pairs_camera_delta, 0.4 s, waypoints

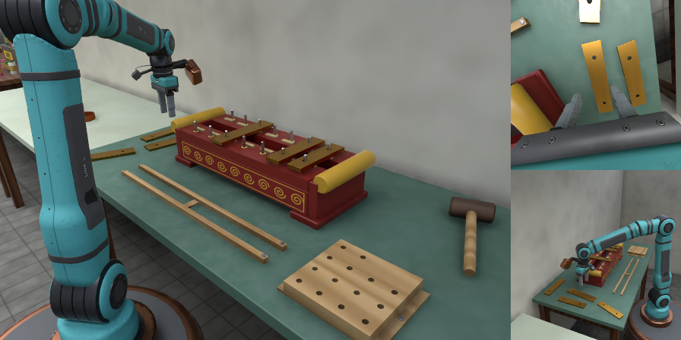R -297 -199 1360, 3 90 43, -59 -33 74, 53. Camera 1280, -3 -90 -43

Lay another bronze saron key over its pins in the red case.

position x=-4 y=+17 z=+12 rotation rx=+0.2 ry=+0.0 rz=+0.3
